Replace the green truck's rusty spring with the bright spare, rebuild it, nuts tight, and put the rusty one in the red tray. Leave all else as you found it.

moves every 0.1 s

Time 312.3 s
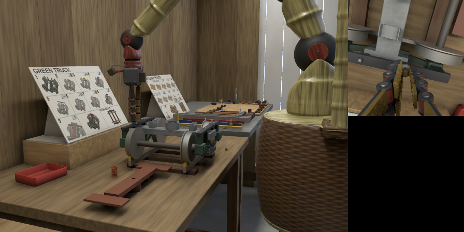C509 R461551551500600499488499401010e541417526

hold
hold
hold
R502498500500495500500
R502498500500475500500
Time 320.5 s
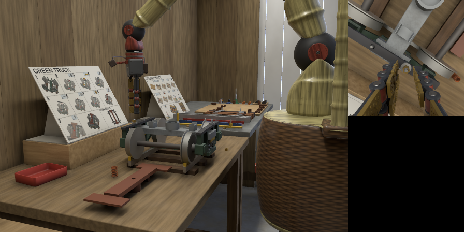C509 R464542552500600500527500404024e546412524

R538482515500471500500
R544483517500465500500
R547485517500464499500
R547489517500463499500
R546491518500463499500
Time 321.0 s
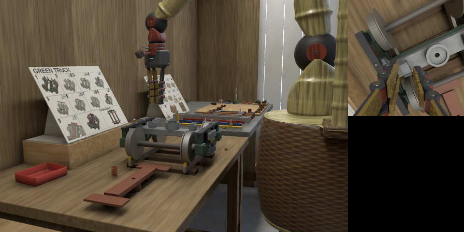C509 R485535560499600500575501434024e562403524

R546494518500463499500
R546495518500463499500
R547497517500463499500
R547499517501463499500
R547502517501463499500
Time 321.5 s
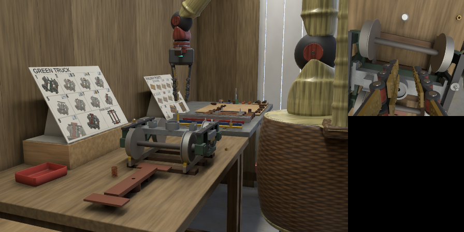C509 R508534568499600500600501493024e577398524

R546505517500463499500
R546509517500463499500
R545513517501463499500
R545518517501464499500
R544523516501465499500
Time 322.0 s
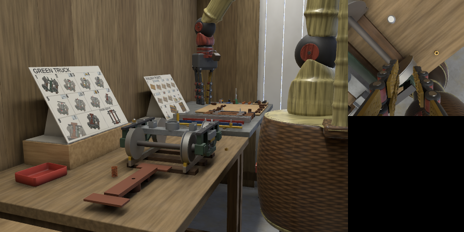C509 R530540577499600499584501554024e585397525

R541530515501467499500
R538536514501469499500
R534544512501473500500
R529551510500477500500
R522557507500482499500
